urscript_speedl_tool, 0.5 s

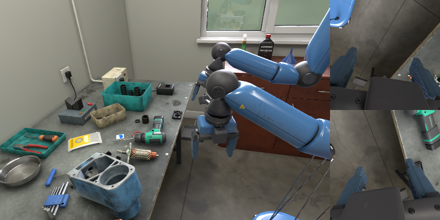R 143 462 844, -30 96 -1, -88 -27 39, 70. L 118 439 485, -3 100 8, -100 -2 -7, 94. Camera 1456, -2 51 86, 100 5 0

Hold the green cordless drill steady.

speedl(in_tool([0.039, 0.067, 0.023, -0.15, 0.18, 1.47]), a=5) # right
rq_move(65) # right
speedl(in_tool([0.000, 0.000, 0.000, 0.00, 0.00, 0.00]), a=5) # left
rq_move(0) # left
